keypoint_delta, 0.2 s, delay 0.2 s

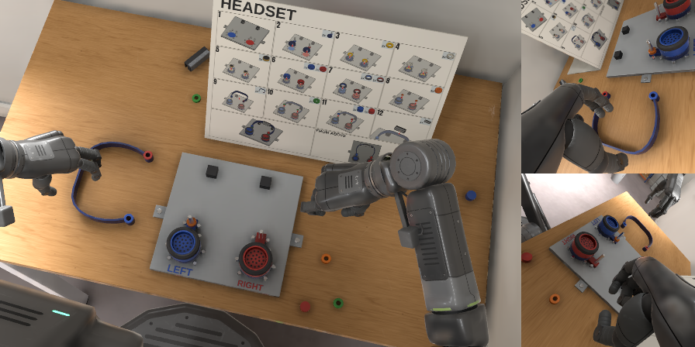R 133 980 303, 0 100 0, -100 0 2, 14, tips 17 27 107, 17 67 108, 6 43 74, -10 41 66, -21 39 60. L -319 984 361, 0 100 0, -89 1 -46, 62, tips 15 -8 125, 24 -85 125, 6 -85 126, -10 -40 66, -22 -39 59. Base. Camera 1083, 1 93 36, 100 -1 0

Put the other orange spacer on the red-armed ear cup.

R534501500504499500495499495t500499500i500501500m500500500r500500500l500500500 L500500500496500498504500502t500500500i500499500m500500500r500500500l500500500
